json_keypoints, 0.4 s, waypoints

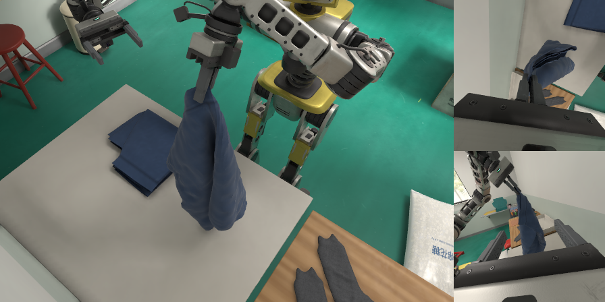R 500 -276 498, 25 97 -5, 97 -25 0, 98. L 532 20 554, 50 1 -86, -86 0 -50, 5. Base. Camera 888 342 1052, -46 -33 -82, -61 80 2
{"right": {"points": [470.6, -391.8, 504.7, 442.9, -261.1, 498.5, 557.4, -290.2, 498.5]}, "left": {"points": [471.7, 18.3, 658.1, 521.1, 19.7, 548.0, 542.8, 19.8, 560.6]}, "base": [0.0, 0.0, 0.000]}

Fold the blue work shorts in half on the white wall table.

{"right": {"points": [470.0, -391.7, 504.2, 442.8, -260.9, 497.9, 557.2, -290.5, 498.2]}, "left": {"points": [471.2, 18.1, 659.0, 522.7, 19.6, 550.1, 540.0, 19.7, 560.2]}, "base": [-0.5, 0.0, 0.000]}
